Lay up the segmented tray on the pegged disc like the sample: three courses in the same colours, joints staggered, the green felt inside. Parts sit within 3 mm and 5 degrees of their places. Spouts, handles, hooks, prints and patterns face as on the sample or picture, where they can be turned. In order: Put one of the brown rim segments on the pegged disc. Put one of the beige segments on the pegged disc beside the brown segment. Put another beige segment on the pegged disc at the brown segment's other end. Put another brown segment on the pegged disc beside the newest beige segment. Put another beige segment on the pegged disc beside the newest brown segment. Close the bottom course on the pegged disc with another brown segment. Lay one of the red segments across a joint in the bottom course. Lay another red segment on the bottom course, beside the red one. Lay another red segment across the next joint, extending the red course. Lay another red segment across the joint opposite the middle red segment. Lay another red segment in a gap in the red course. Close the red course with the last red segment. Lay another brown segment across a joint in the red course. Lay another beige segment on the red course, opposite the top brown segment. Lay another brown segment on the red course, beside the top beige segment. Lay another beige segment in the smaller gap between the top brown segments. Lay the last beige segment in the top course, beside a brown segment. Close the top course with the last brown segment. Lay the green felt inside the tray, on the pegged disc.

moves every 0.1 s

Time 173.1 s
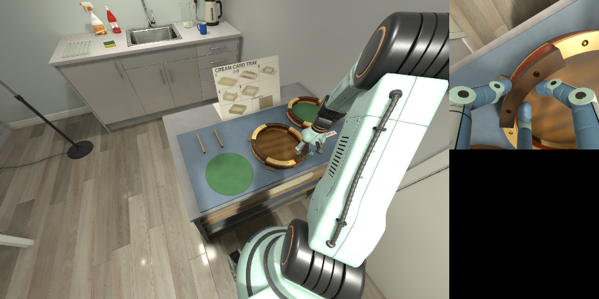C553 R595656365500600500419500558030t500474647i519512646m483511646e568530313 E478553

R500504500
R499505500
R500507500
R500509499
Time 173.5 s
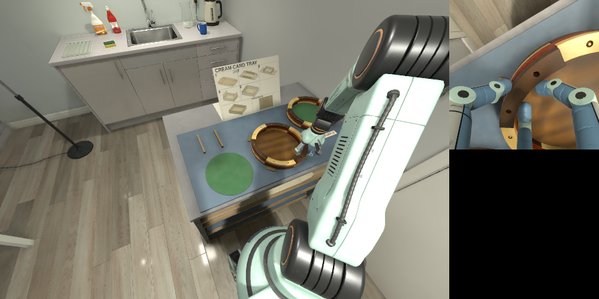C553 R595658365500600500418500558030t500474647i519512646m483511646e568531314 E478553

R501508499
hold
R500501500
hold
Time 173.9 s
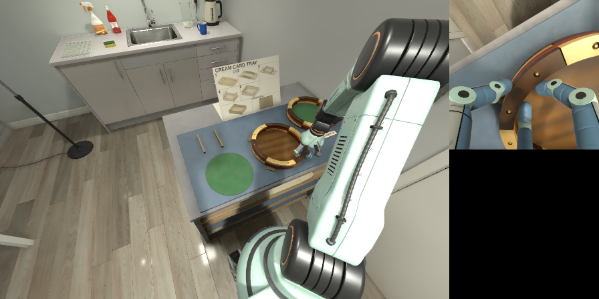C553 R595660365500600500419500558030t500474647i519513646m483511646e569532315 E478553

hold
R500499500t500500499i502499500m498500500
R500498500t500490500i511505501m488505501
R500494500t500480500i520510501m478512501
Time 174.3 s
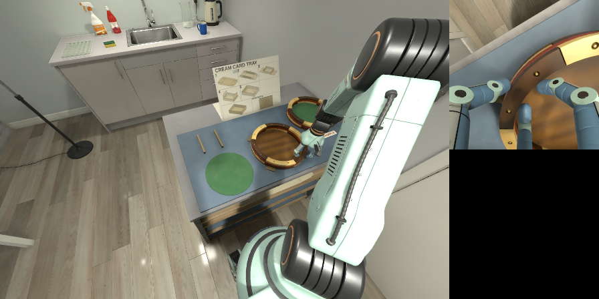C553 R595660365500600500419500558041t500469647i524515646m478513647e569532315 E478553

R500489500t500478500i522511500m476513500
R500478500i515508500
R497469500500498499500
R479470498502489495500
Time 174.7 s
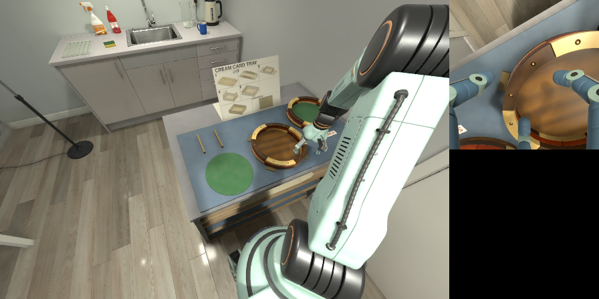C553 R594651365500600500418500557081t500451646i542524647m458524647e566527310 E478553

R458479494503479489500
R445488493503473485500
R440495492501471483500
R440499492500471482500
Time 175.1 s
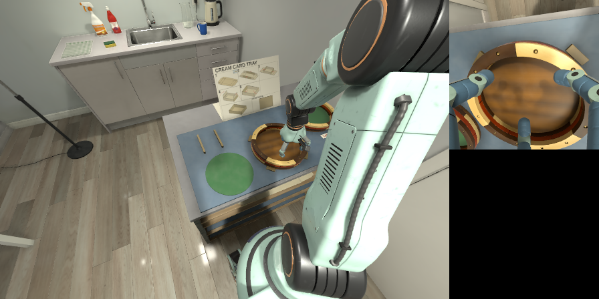C553 R570645362523597509404521519083t500450646i543525647m457525646e550519301 E478553

R440502493498471482500
R441505493496472482500
R446510493495474482500
R454515494496478485500
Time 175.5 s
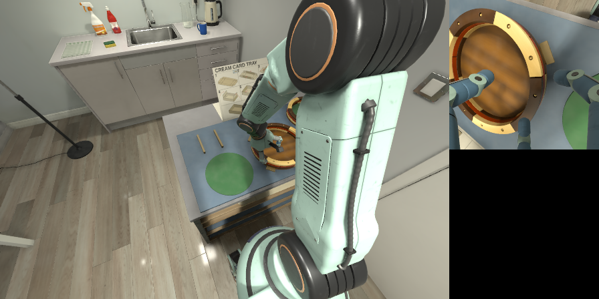C553 R546648359544588518414547479083t500450646i543525647m457525646e534520301 E478553

R467519496496485489500
R482518498497492494500
R493514500499497498500
R499507499
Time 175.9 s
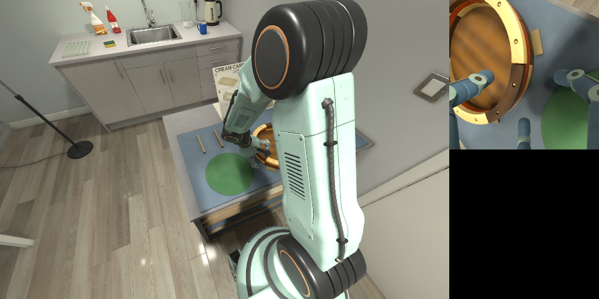C553 R539654358549585520421553468083t500450646i543525647m457525646e525526307 E478553

R500502499
hold
hold
R500505500502500496500
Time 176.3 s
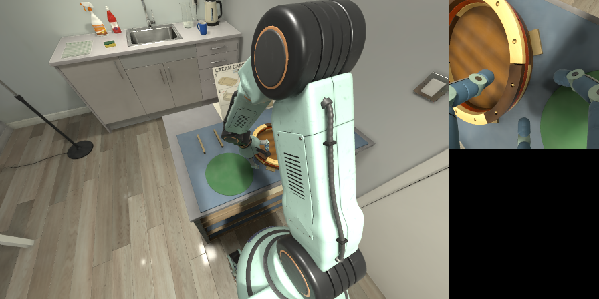C553 R539655358549585520421553469083t500450646i543525647m457525646e525526307 E478553

R499511499503500491500
R498519499505500486500
R497524499506500483500
R497520499505499488500
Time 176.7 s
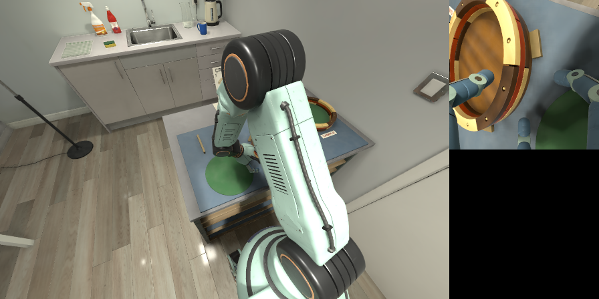C553 R538663358565571526434570473083t500450646i543525647m457525646e515536314 E478553

R498514499
R496507497
R490502495
R483501493
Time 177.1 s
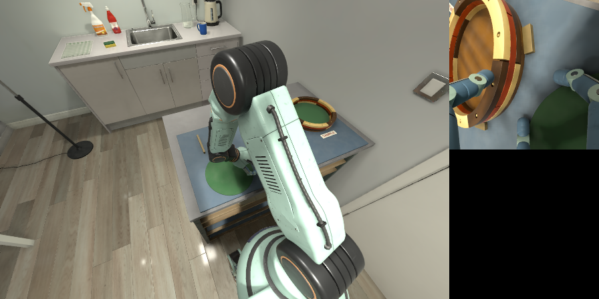C553 R535665356566569527436572474083t500450646i543523647m457523646e510540316 E478553

R477500491
R475500490i501502500m500502501
R475500490i501502500m500502501
R475501490i501502500m500503501
